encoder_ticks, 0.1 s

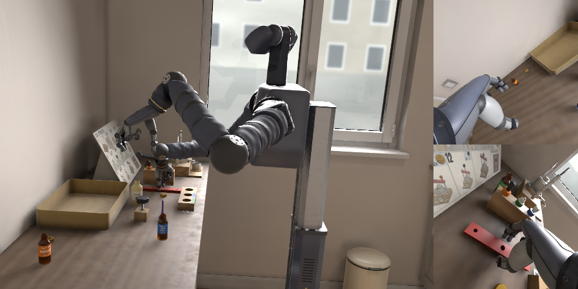R joints 28 37 -37 84 11 -104 111, 512 -402 23, 0 0 -100, -1 -100 0, 41, tips 15 19 124, 23 75 125, 6 75 125, -10 40 66, -21 39 59. L joints 67 69 -41 127 70 -94 49, 469 291 375, 0 0 -100, -100 0 0, 73, tips 15 -3 125, 24 -91 126, 7 -91 125, -10 -40 66, -22 -39 60. Torso joints 829. Base. Camera 196 1540 682, 3 -97 -22, -100 -4 6
2368,2472,1622,3006,2178,866,3313,41,15,19,124,23,75,125,6,75,125,-10,40,66,-21,39,59,2807,2828,1576,3491,2839,984,2606,73,15,-3,125,24,-91,126,7,-91,125,-10,-40,66,-22,-39,60,829,0,0,2048

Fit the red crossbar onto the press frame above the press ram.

2365,2467,1620,2994,2172,879,3316,22,15,29,124,23,64,125,6,65,125,-10,41,66,-21,39,59,2807,2828,1576,3491,2839,984,2606,73,15,-2,125,24,-91,126,7,-91,125,-10,-40,66,-21,-39,59,829,0,0,2048
